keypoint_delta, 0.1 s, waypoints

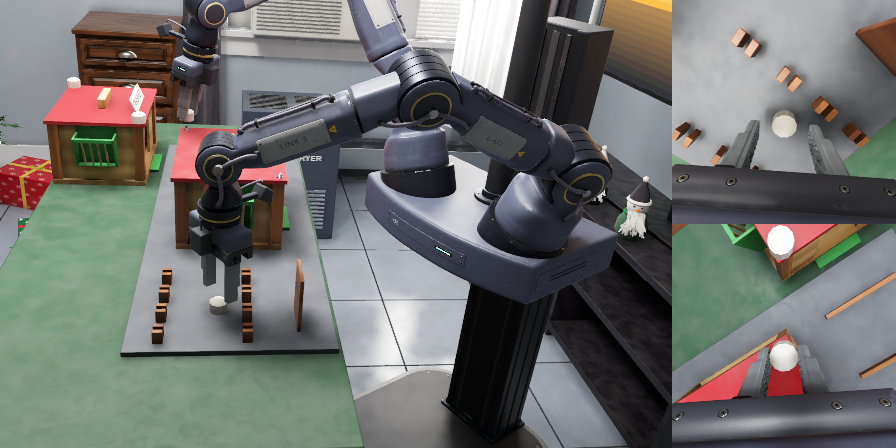R -273 459 1368, -20 98 7, 34 0 94, 28. L -138 605 932, 1 100 0, 67 0 -74, 52. Base. Camera 660, 4 45 89, 100 -8 0

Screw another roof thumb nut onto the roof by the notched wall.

R500500500509500526491500473 L499512498500500500500499500 B500499500
